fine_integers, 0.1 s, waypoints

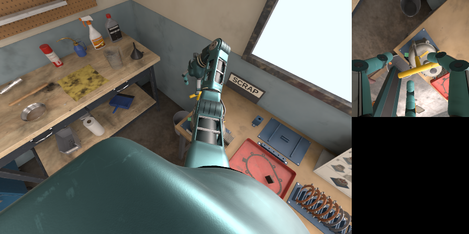R 527 365 318, 1 0 -100, 34 -94 0, 79, tips 0 -48 152, 40 23 153, -42 24 153. Base. Camera 77 49 889, 36 37 -86, 72 -69 0
52692,36541,31835,-30922,-5445,-99,7902,0,-4838,15223,4044,2335,15275,-4187,2418,15292,0,0,0

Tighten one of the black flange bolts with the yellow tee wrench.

52522,35625,31368,-31076,-4557,38,7941,0,-4774,15252,4010,2304,15237,-4164,2362,15258,-31,0,-7
